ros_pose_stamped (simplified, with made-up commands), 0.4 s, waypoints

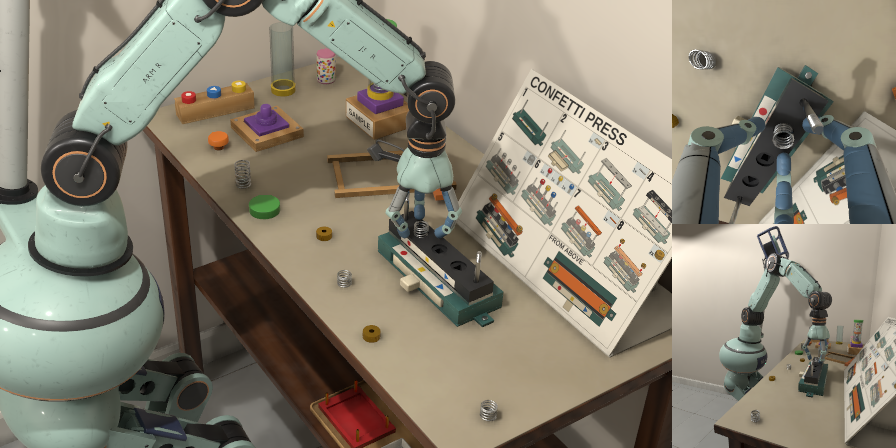R 437 -240 861, 0 1 -100, 100 0 0, 50, tips 0 -33 146, 28 17 147, -28 16 147. Camera -411 -1371 1895, 42 69 -59, 86 -52 0
pose: {position: {x: 0.4374, y: -0.2404, z: 0.8610}, orientation: {x: -0.706, y: -0.708, z: -0.001, w: 0.003}}
gripper: {position: 0.0497}
thumb: {thumb_x: 0.0000, thumb_y: -0.0328, thumb_z: 0.1464}
index: {index_x: 0.0284, index_y: 0.0166, index_z: 0.1468}
middle: {middle_x: -0.0285, middle_y: 0.0164, middle_z: 0.1465}

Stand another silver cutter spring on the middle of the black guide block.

pose: {position: {x: 0.4313, y: -0.2440, z: 0.8968}, orientation: {x: -0.706, y: -0.708, z: 0.005, w: -0.017}}
gripper: {position: 0.0499}
thumb: {thumb_x: 0.0000, thumb_y: -0.0327, thumb_z: 0.1462}
index: {index_x: 0.0293, index_y: 0.0174, index_z: 0.1467}
middle: {middle_x: -0.0285, middle_y: 0.0163, middle_z: 0.1465}
